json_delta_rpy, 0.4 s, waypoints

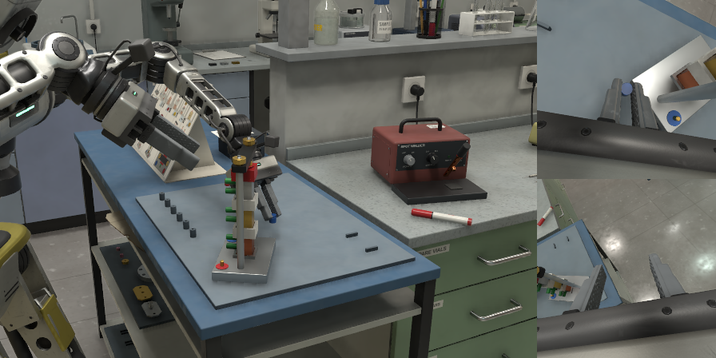R 459 -242 343, 77 14 -62, 17 -99 0, 58. L 548 171 76, 43 -48 -77, -74 -67 0, 14. Base. Camera 627 -1059 607, -6 94 -34, 100 7 0

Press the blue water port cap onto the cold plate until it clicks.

{"right": {"position": {"x": 0.0, "y": -0.3, "z": 0.1}}, "left": {"position": {"x": -86.4, "y": -15.4, "z": 6.1}, "rotation": {"roll": 0.0, "pitch": 0.0, "yaw": 0.4}, "grip": 0.07}, "base": {"forward": 0.0, "left": -0.1, "turn_left": 0.0}}
